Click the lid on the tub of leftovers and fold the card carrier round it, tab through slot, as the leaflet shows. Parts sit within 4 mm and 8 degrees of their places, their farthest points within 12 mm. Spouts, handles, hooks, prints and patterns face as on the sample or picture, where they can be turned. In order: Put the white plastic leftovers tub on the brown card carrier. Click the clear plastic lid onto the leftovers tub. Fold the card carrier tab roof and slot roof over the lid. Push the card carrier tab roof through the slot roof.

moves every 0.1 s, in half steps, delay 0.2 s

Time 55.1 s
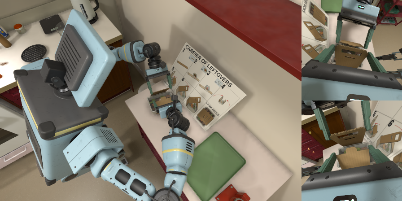C561 R507686355473550583595499531099e505653235 L505678362522573435405500468099e425668420

hold
R504500498 L502514497499500502500
R506498492497500501500 L505518489497500501500
R508494481494500498500 L508522481494500498500
R509492472489502498500 L508524477491500499500
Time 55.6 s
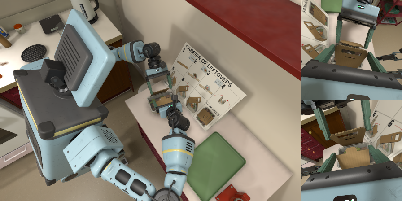C561 R508686355473550583595500531099e505654235 L505678362522573435405500468099e425668420

R512494467489502498500 L508524477492498497500
R512496467491502496500 L510524478492496497500
R512498472492502497500 L510524478492496497500
R509500480494502498500 L510524478491498496500
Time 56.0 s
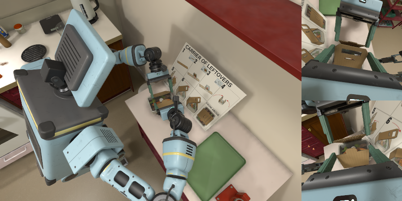C561 R510685349473555579595500532100e502653231 L507681357522568430405499469100e426673417

R502500489496502499500 L509526480491498496500
L508526481491500496500
L506522487492500497500
L504518491
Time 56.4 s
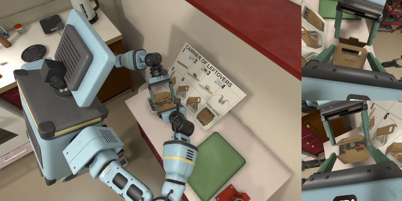C561 R511685345475558577595500531100e501654229 L508686352525563426405500468100e426678416

R500500500 L503512495497500501500
hold
L501504498
hold
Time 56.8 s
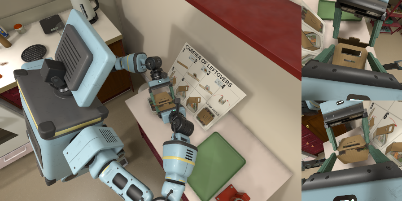C561 R511685345475558577595500531099e501653229 L509688350525561425405500469099e426680415

hold
hold
R498500499
hold
R498498499
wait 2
R498500499 L500496507502498501500
